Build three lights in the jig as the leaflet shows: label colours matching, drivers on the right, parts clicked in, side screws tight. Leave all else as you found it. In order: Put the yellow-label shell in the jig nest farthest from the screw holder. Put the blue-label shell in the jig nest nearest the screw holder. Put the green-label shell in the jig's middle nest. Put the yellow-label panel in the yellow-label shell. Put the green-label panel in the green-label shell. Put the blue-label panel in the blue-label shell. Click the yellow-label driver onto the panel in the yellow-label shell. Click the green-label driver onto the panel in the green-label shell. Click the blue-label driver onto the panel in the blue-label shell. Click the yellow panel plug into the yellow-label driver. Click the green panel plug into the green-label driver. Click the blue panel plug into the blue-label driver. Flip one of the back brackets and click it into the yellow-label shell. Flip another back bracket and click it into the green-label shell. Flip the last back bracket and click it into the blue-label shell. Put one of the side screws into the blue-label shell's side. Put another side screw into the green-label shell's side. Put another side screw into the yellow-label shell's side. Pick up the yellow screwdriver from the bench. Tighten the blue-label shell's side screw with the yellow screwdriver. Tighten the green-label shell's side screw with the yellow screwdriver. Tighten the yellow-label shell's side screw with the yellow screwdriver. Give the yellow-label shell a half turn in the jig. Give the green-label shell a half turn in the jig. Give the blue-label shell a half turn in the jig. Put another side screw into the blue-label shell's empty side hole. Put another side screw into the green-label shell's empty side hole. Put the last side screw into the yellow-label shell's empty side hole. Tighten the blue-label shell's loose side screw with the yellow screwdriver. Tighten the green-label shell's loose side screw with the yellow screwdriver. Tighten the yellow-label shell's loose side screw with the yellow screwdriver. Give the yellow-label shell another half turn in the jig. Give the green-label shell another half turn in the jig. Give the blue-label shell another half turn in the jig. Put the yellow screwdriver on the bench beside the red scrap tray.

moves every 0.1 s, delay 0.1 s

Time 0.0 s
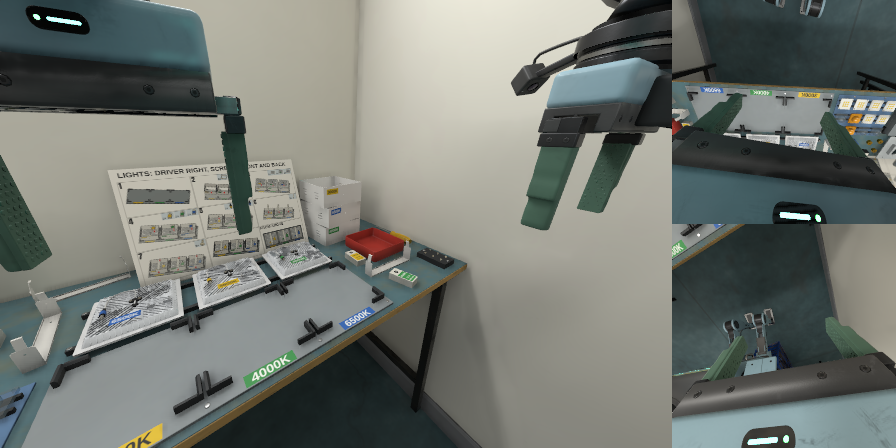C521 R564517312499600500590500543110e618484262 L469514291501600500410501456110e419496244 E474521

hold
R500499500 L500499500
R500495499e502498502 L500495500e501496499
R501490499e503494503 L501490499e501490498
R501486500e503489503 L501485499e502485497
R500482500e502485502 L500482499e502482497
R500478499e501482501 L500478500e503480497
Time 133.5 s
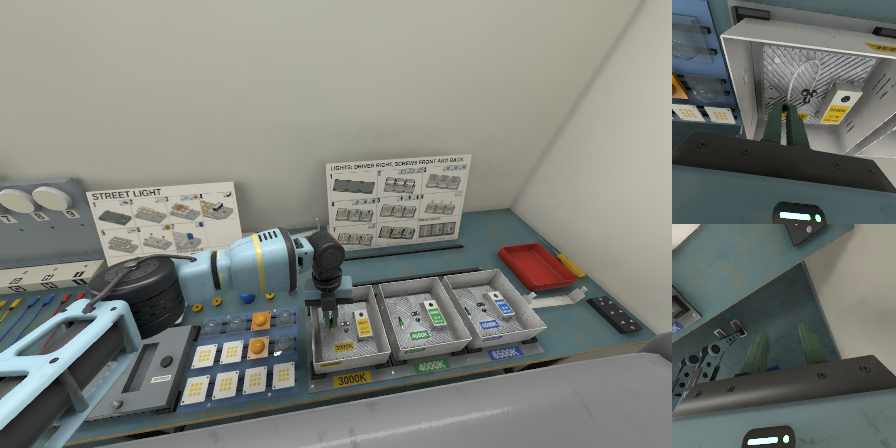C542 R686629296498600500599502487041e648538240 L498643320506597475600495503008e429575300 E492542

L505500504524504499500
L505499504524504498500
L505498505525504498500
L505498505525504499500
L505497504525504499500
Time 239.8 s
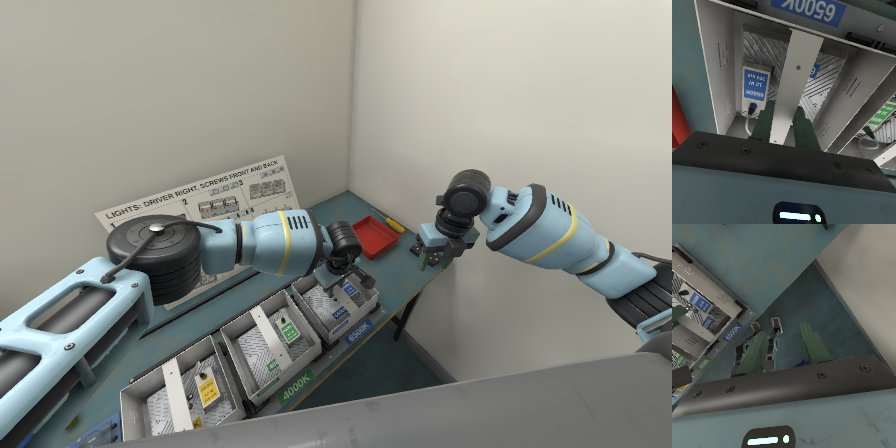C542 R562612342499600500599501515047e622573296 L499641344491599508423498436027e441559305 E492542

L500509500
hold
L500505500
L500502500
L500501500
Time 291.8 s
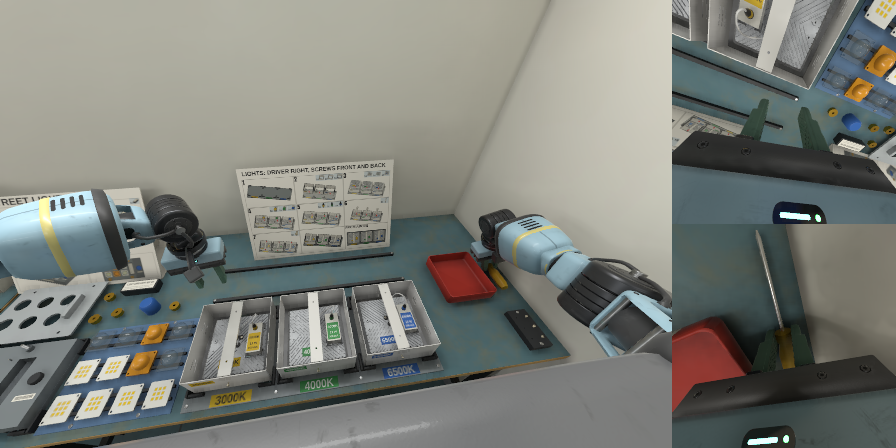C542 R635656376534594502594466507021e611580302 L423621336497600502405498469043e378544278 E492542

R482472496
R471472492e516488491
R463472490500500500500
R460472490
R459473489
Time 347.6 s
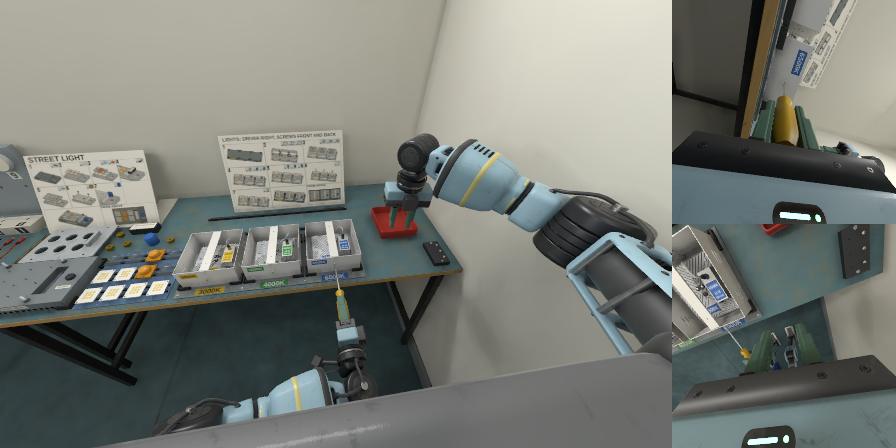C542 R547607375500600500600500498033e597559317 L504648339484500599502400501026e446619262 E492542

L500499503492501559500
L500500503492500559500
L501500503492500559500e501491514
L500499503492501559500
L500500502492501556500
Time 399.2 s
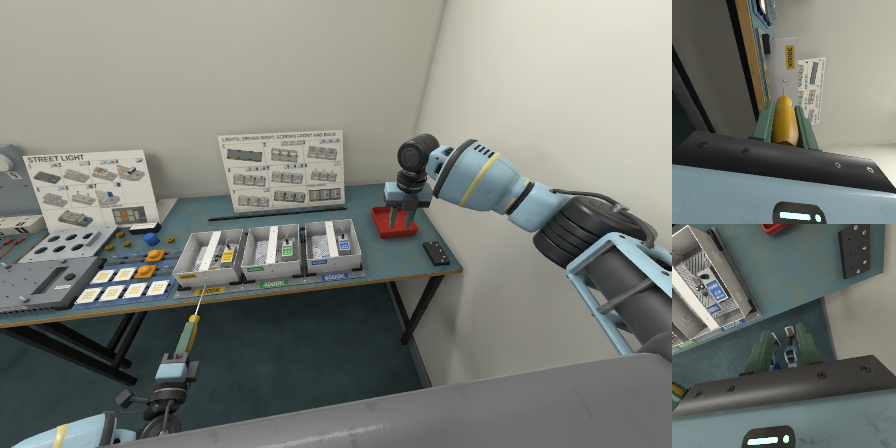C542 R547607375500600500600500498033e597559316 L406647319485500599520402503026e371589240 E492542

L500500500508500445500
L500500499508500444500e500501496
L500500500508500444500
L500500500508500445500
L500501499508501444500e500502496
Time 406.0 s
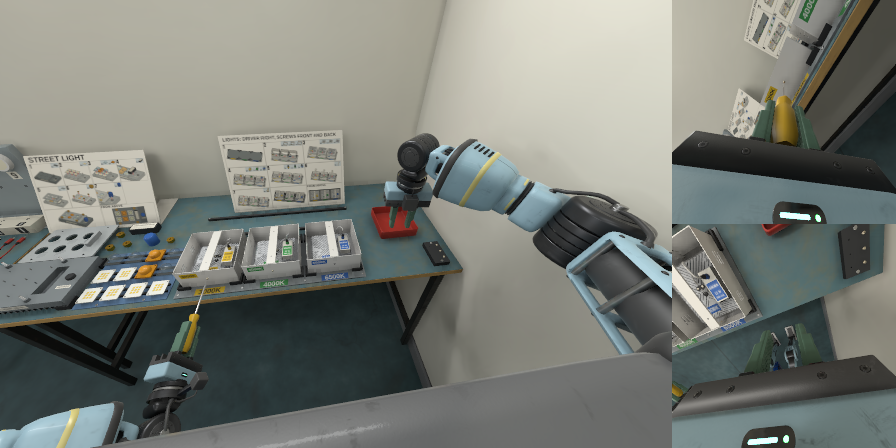C542 R547607375500600500600500498033e597559317 L406647320486499599529595505026e372585250 E492542

L499500500508500444500e499502494
L499499500508500444500
L500500500508500444500
L500500499508500444500e499503495
L500499500508500445500
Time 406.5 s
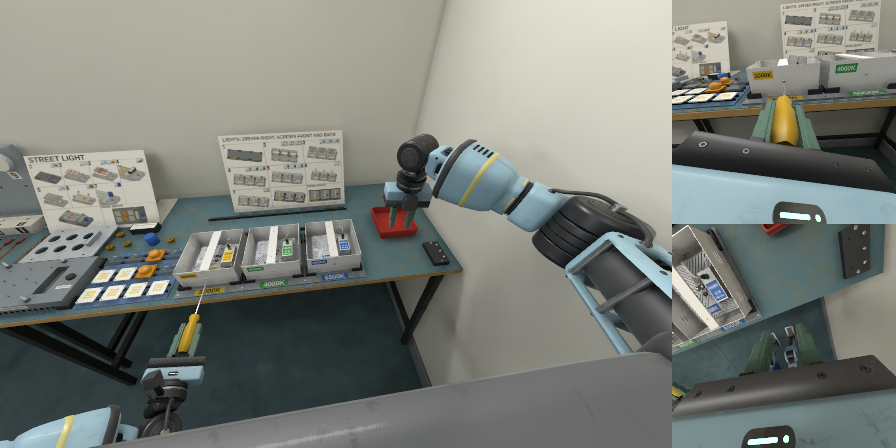C542 R547608375500600500600500498033e597559317 L406647320485499599597521515026e371587245 E492542

L500500500508500445500
L500500500508500444500e500501495
L500500500508500444500
L500500500508500444500
L500501499507501445500e499501495
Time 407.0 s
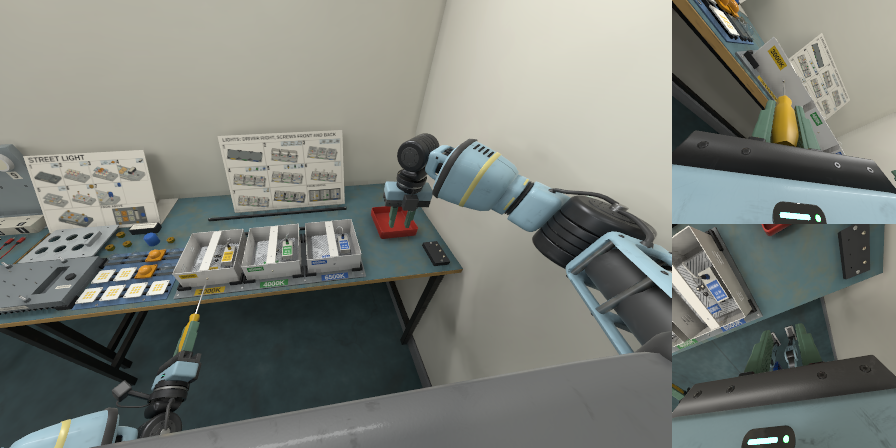C542 R547607375500600500600500498033e597559317 L406647320484500599566425510026e371588243 E492542

L500500500508501445500
L499499500508500444500
L500500500507500444500e499501495
L500500500507500444500
L500500500508500444500
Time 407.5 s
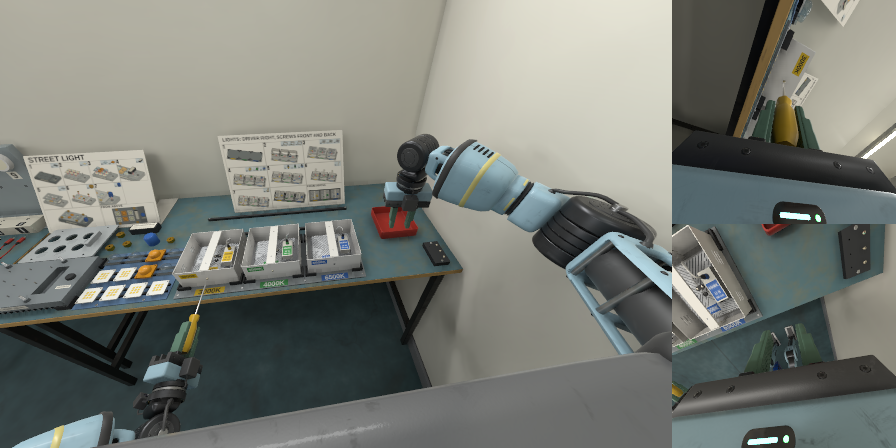C542 R547607375500600500600500498033e597559316 L406647320485501599468405496026e371589239 E492542

L500500500508500445500e500502496
L501500500508500445500
L501500500508500444500
L500500500508500444500e500500497
L500499500508501446500
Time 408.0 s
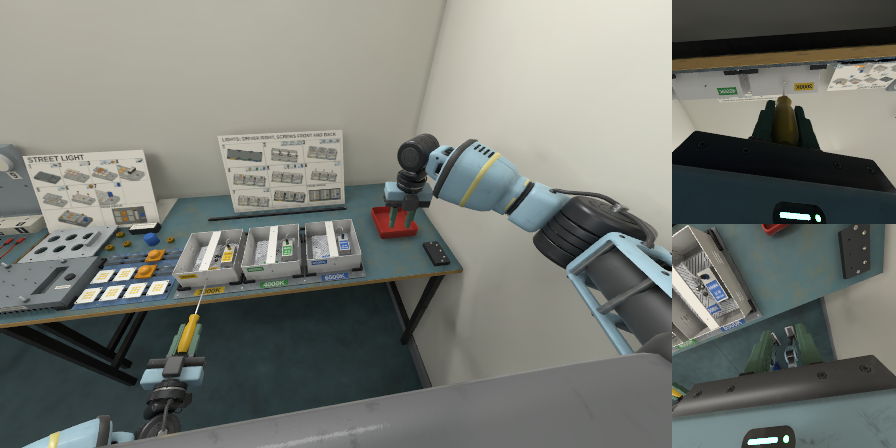C542 R547607375500600500600500498033e597559316 L406647320485501599401491485026e371590236 E492542

L500499500507500453500
L500501499505500463500
L500500500503500474500
L500499500502500484500
L500500500501500493500
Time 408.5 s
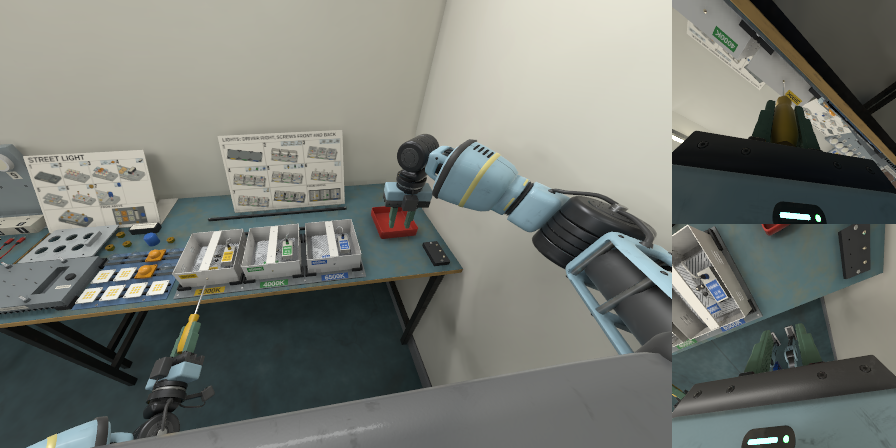C542 R547607375500600500600500498033e597559317 L406647320486501599415551487026e371591234 E492542

hold
hold
L500500500500500500500
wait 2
L499499505e500499506
L499499510
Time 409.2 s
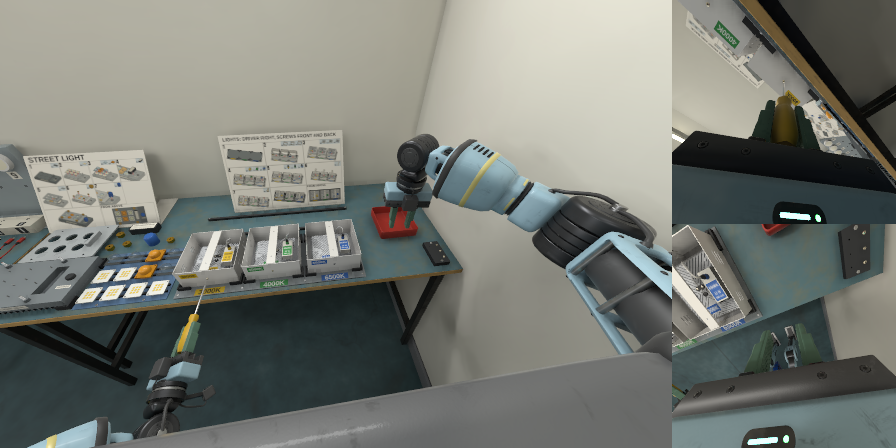C542 R547607375500600500600500498033e597559317 L406647321486500599416553487026e371591235 E492542

L499499510
L499499507
L499500506
L499500506
hold
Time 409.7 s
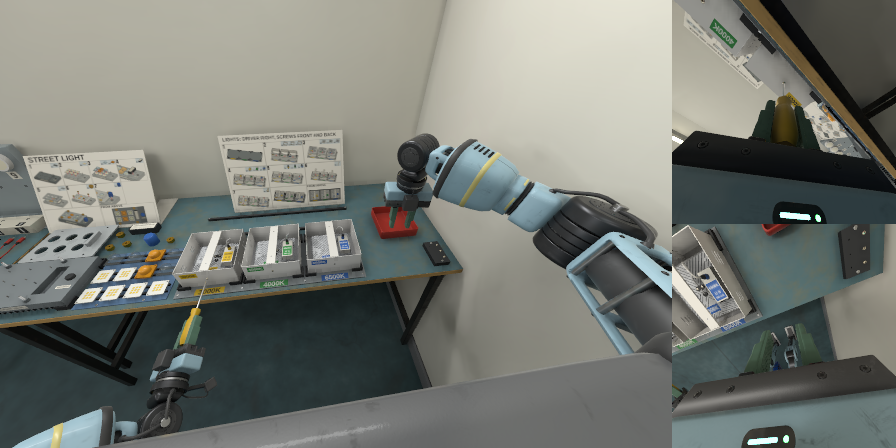C542 R547607375500600500600500498033e597559317 L405647324486500599416553488026e372591237 E492542

hold
hold
L499500504496500524500
L499500504493500549500
L499500504491500559500e499496508
L499499504491500560500e499495509
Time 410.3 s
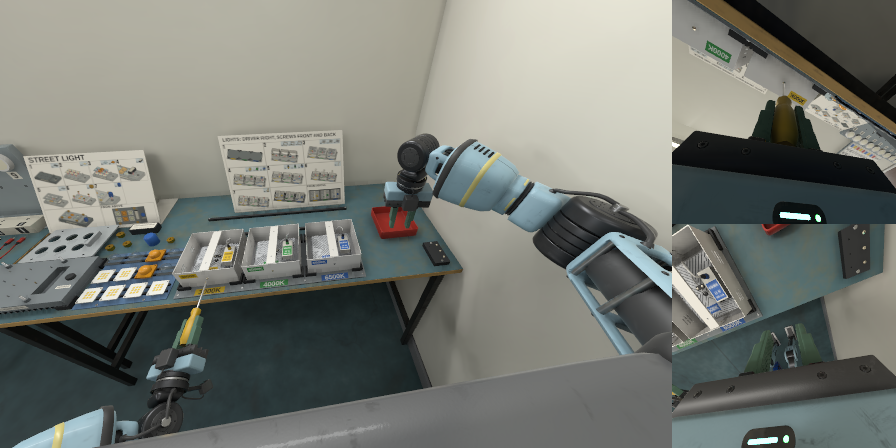C542 R547607375500600500600500498033e597559317 L405647324485500599401509485026e372591239 E492542

L499499504491500560500e499496507
L499499505491500560500e500497507
L499499505492500559500e500497507
L499499505492500560500e500497507
L499499505492500560500e500497508
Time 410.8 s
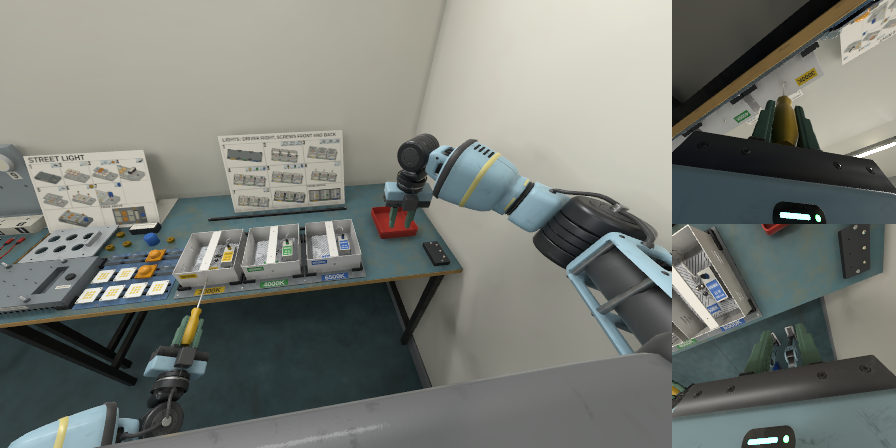C542 R547607375500600500600500498033e597559317 L405647324485501599440421491026e372589241 E492542

L499499505492500560500e500497508
L499499505491500560500e501497507
L499499505492500560500e501497508
L499499505492500560500e501497508
L500499505492500560500e501497508
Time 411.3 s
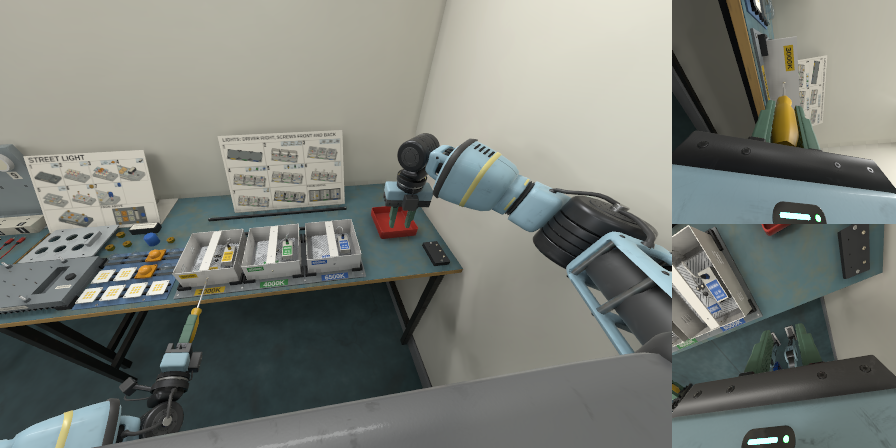C542 R547607375500600500600500498033e597559317 L405647325485500599544411507026e372588244 E492542

L500498505492499561500e501496509
L500499505492500560500e501496509
L499499505492500560500e501496508
L500499505492500560500e501496508
L500498505492500560500e500495509
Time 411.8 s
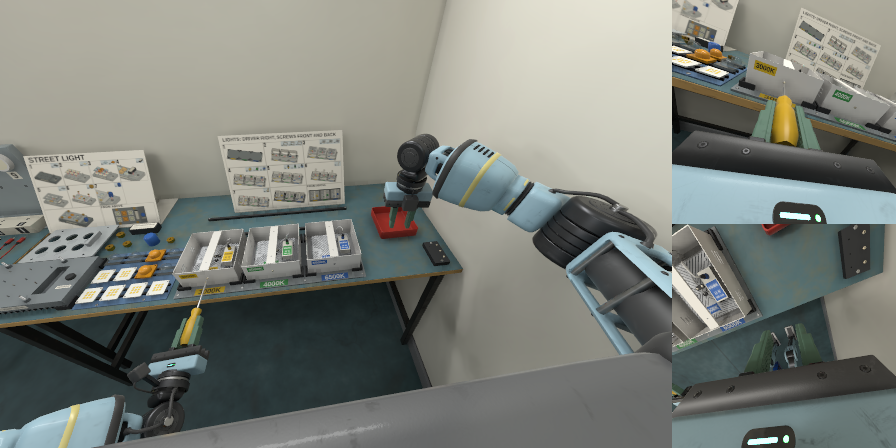C542 R547607375500600500600500498033e597559317 L405647325485500599599501515026e372587248 E492542

L500499505492500560500e500495510
L500499505492501561500e501495510
L500499505492501561500e501494509
L500498505492500560500e501494509
L500499505492500560500e502494510
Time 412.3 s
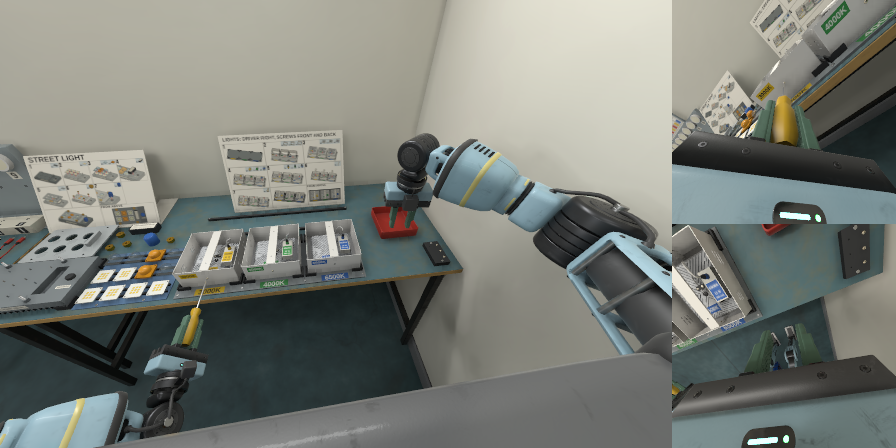C542 R547607375500600500600500498033e597559317 L405647325485500599531595505026e373584253 E492542

L500499505492501560500e502494511
L500499504492501556500e502494511
L501499501495500536500
L501499496499500510500
L502500490503501479500
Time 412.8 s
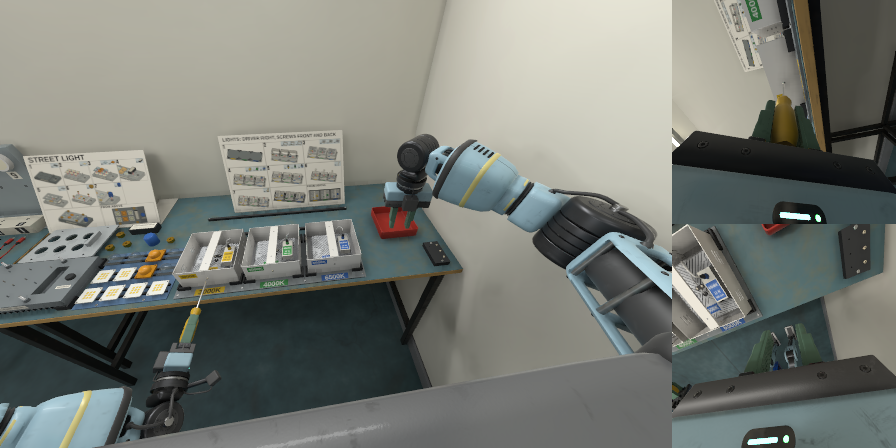C542 R547607375500600500600500498033e597559316 L405647324485500599450586492026e374582256 E492542

L502502486506501456500e495507481
L501501491508500446500e496508480
L499500497508500445500e498506486
L500499500508500445500
L500500500508500445500
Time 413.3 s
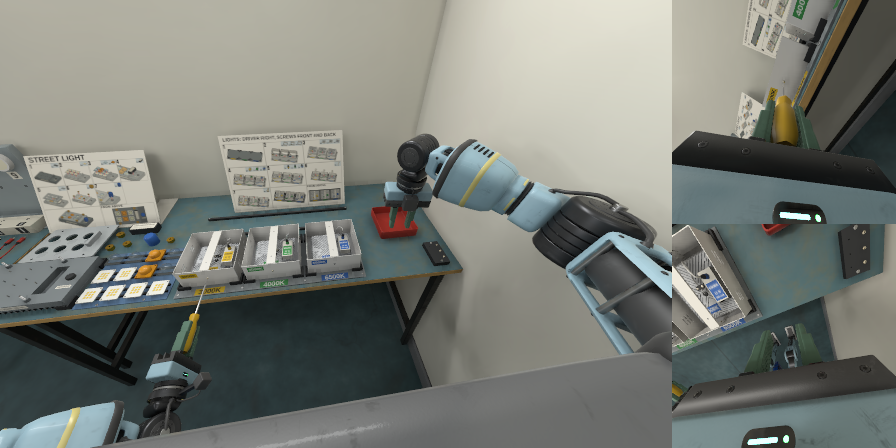C542 R547607375500600500600500498033e597559317 L406647320486500599521598503026e372585249 E492542

L500500499508500444500e499503494
L499500499508500444500
L500499500508500444500
L500499500508500444500e499501495
L500500500508500444500
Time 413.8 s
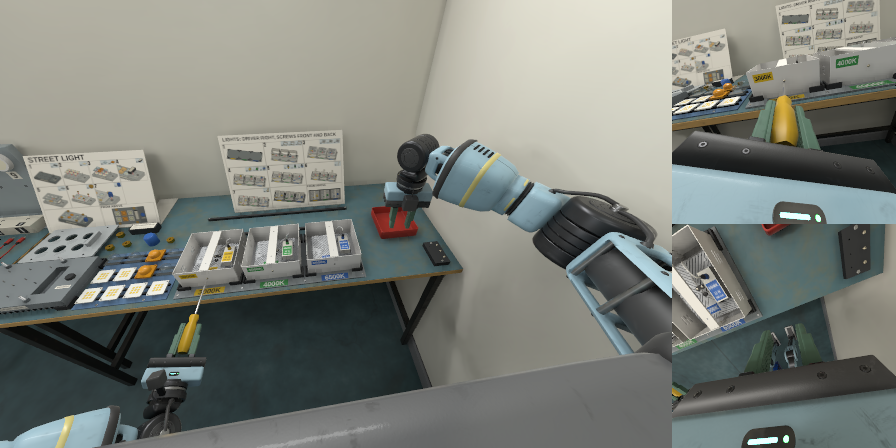C542 R547607375500600500600500498033e597559316 L406647320485499599594530514026e371587245 E492542

L500500501508500445500
L500500500507501445500e499501495
L500500500508501444500
L500500500508500444500
L500500499507500445500e500502495
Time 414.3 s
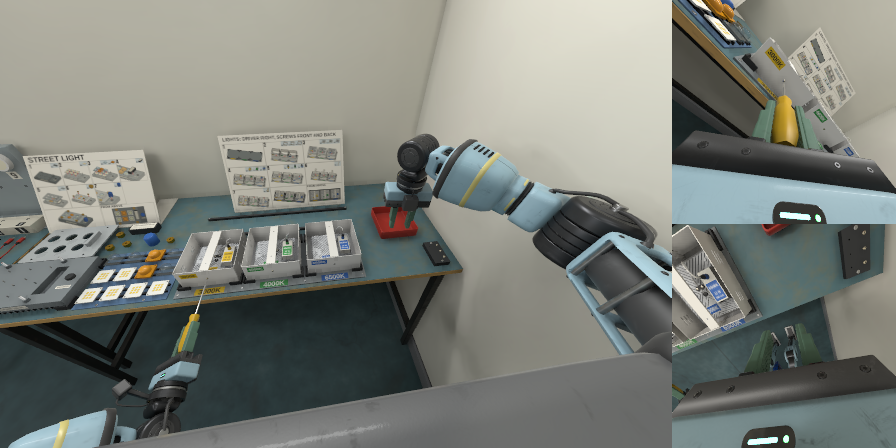C542 R547607375500600500600500498033e597559316 L406647320485499599572432511026e371588242 E492542

L499499500507500445500
L499500500508500444500
L500501499508500444500e500502496
L501500500508500444500
L500499501508500444500
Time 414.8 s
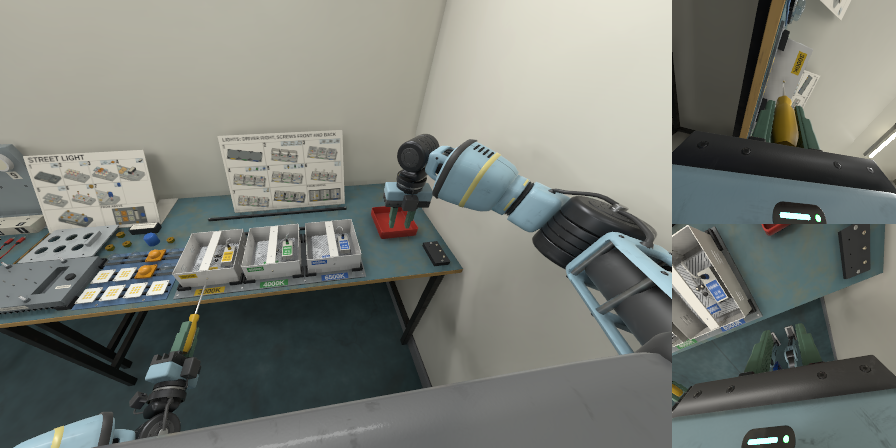C542 R547607375500600500600500498033e597559316 L406647320485500599468406495026e371589239 E492542

L500500500508500444500e500501496
L500500499508500445500
L501500500508500444500
L500501500508501444500e499501496
L500500500508501446500
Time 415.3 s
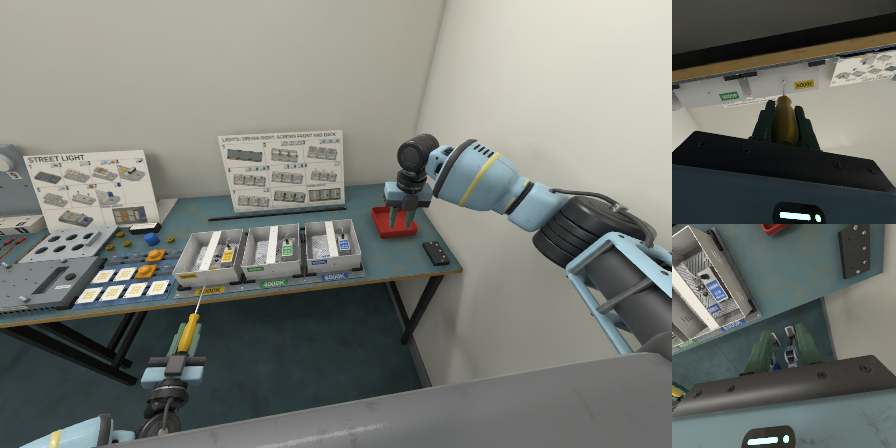C542 R547607375500600500600500498033e597559316 L406647320485500599405472486026e371591236 E492542

L500499500506500454500
L500499500505500463500
L500500500504500474500
L500500500502500484500e500499502
L500500500501500493500
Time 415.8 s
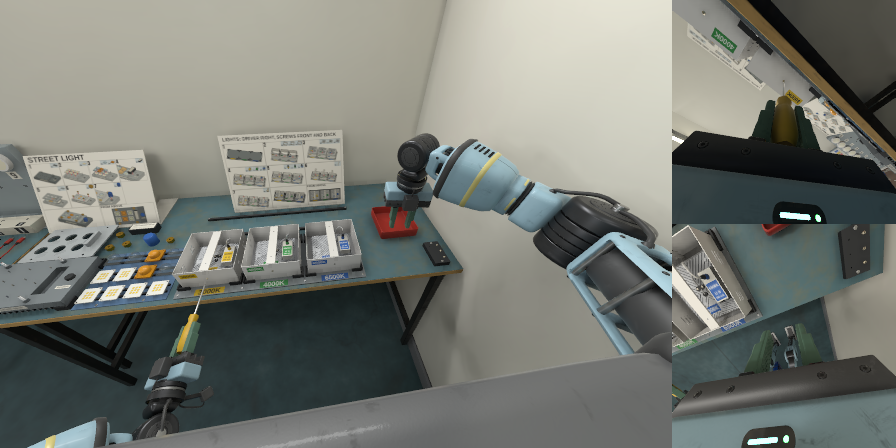C542 R547607375500600500600500498033e597559316 L406647320486500599413548487026e371591234 E492542

hold
hold
L500499500500500500500
hold
hold
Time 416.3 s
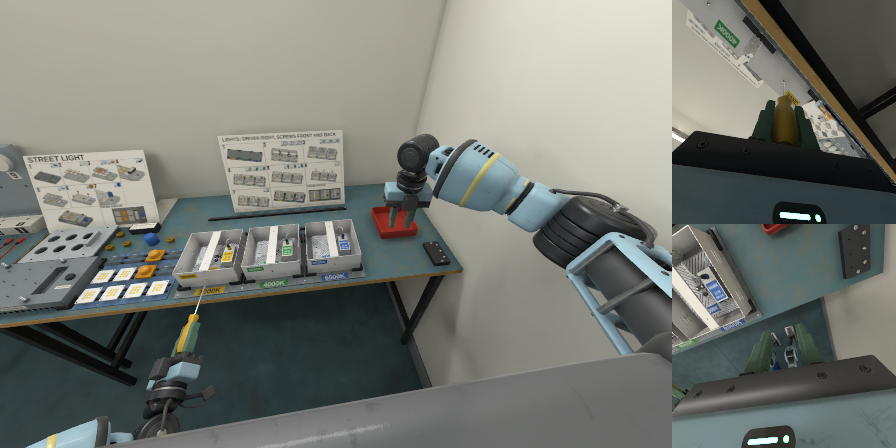C542 R547607375500600500600500498033e597559316 L406647320486500599417554488026e371591235 E492542

hold
L499499506
L499499510
L499499510
L499500507
